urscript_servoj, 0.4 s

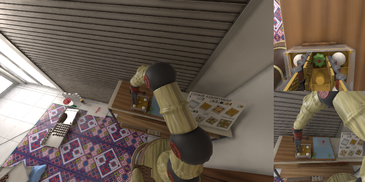R joints -31 23 36 88 0 33 -53, 502 278 78, -1 0 -100, 100 -10 -1, 31. Torso joints 301. Base. Camera 36 184 945, 56 9 -83, 15 -99 -1
servoj([-0.5447, 0.4056, 0.6281, 1.5404, -0.0068, 0.5820, -0.9243])
rq_move(195)
set_torso([0.301])
set_base([0.000, 0.000, 0.0000])

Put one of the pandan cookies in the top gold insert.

servoj([-0.5446, 0.4054, 0.6282, 1.5403, -0.0066, 0.5810, -0.9246])
rq_move(189)
set_base([0.000, 0.000, -0.0001])
